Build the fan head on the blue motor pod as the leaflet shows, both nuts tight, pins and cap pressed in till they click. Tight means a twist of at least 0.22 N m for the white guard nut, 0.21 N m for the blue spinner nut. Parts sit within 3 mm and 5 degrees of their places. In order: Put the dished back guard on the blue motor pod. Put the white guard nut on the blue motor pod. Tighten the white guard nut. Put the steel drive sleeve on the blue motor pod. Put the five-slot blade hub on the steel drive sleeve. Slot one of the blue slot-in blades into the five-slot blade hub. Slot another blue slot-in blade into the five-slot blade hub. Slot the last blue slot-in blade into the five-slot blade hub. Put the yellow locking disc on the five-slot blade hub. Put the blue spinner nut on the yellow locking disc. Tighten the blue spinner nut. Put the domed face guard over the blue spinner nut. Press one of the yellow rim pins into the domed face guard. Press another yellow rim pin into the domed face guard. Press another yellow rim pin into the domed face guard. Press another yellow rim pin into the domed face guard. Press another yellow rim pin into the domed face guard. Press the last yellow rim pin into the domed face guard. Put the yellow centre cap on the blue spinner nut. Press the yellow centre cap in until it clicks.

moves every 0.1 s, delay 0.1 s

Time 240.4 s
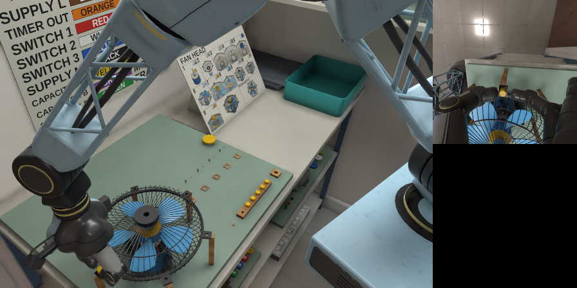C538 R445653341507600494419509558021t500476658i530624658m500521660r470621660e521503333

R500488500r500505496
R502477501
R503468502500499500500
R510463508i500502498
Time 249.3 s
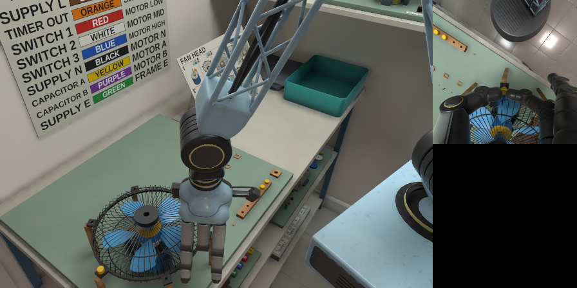C538 R498650364501600509490509401005t500483659i530595676m500512660r470602674e551480352

R500506500
R500508500
R500509500
hold
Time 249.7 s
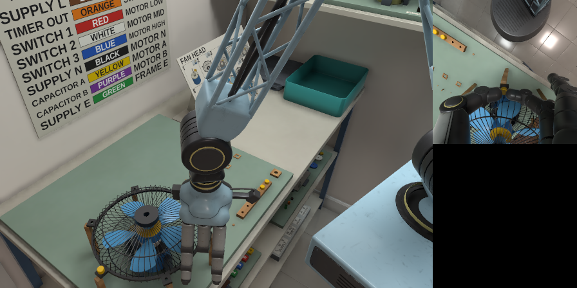C538 R498652364501600509490509401006t500483659i530595676m500512660r470602674e550480352

hold
R499505500499500500500t500508496m500489494r500503498
Rt500500501m500499500r500501500
Rt500499500m500501500
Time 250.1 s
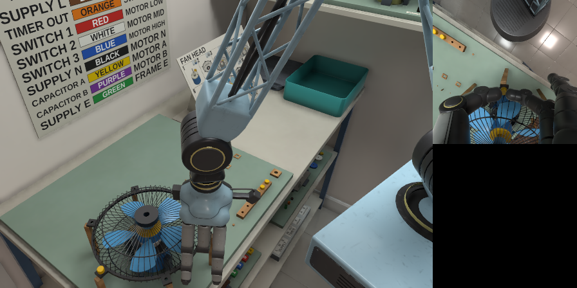C538 R498652364501600508490508401006t500482658i530595676m500512659r470602674e550480352

hold
Rt500498500m500501500
Rt500498501i500502499m500502501
Rt500494501i500507497m500507501r500505497
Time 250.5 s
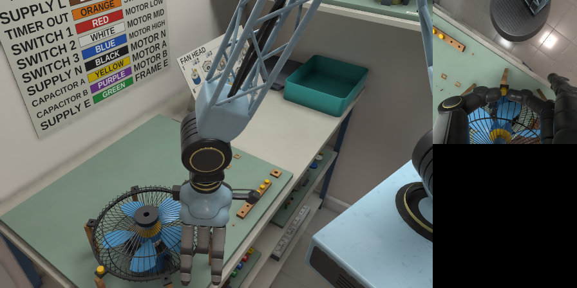C538 R498652364501600508490508401008t500481657i530595676m500513659r470603673e549481352

Rt500493501i500517491m500510501r500513491
Rt500493501i500517490m500507500r500511493
Rt500498500i500519487m500502500r500513490
Rt500501500
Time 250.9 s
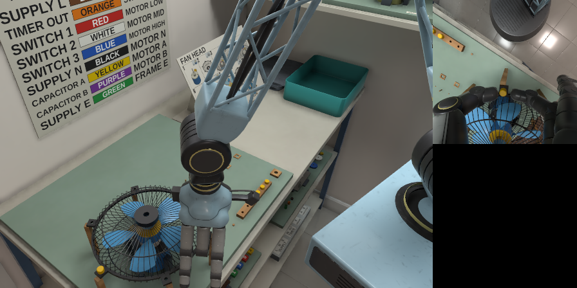C538 R498653363501600508490508401023t500475658i530612667m500521660r470613667e549481352

Rt500503500i500509492r500507494
Rt500502500r500505495
Ri500504496r500504496
R501496500i500505496
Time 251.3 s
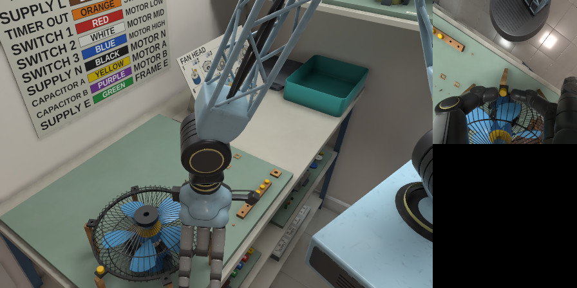C538 R498653363501600508490508401020t500477658i530619662m500520660r470620661e549481352

R500488500r500503497
R501478500i500504496r500503497
R501468502500502500500r500503497
R505464508500509500500i500501499r500503497
